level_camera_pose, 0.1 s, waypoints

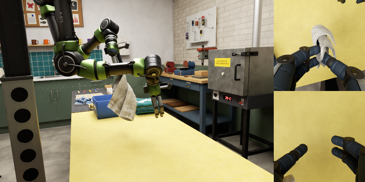R 85 265 925, 13 99 4, 13 3 -99, 42, tips 0 -30 145, 12 29 146, -12 29 147. L -90 77 1039, 23 97 7, -12 10 -99, 0, tips 0 8 146, 12 -7 147, -12 -6 147. Base. Camera 1227, -1 17 99, 100 4 0
R521566481513599504513503401042t500500500i500500500m500500500 L477519510523597507488510401000t500500500i500500500m500500500 B500500500

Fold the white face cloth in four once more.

R521566481513599505512503401044t500497500i500502500m500503500 L477519510523597507489510401000t500472483i500522488m500523488
